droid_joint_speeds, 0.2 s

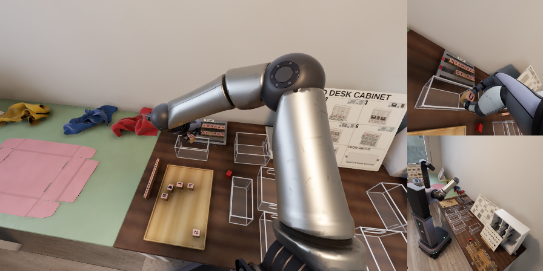R joints 128 19 41 101 91 77 -50, 520 -125 137, 1 -2 -100, 48 -88 2, 10, tips 14 23 104, 13 53 105, 6 38 53, -9 36 47. Torso joints 701. Base. Head -20 49. Camera 124 -28 611, 62 -22 -76, -34 -94 0

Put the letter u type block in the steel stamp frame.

[-0.23, 0.35, -0.08, -0.63, -0.44, -0.95, -1.55, 1.00, 0.000, 0.000, 0.000, 0.000, 0.000, 0.000, 0.000, 0.000, 0.000, 0.000, 0.000, 0.000, 0.000, 0.000, 0.000, 0.00, 0.00, 0.00]
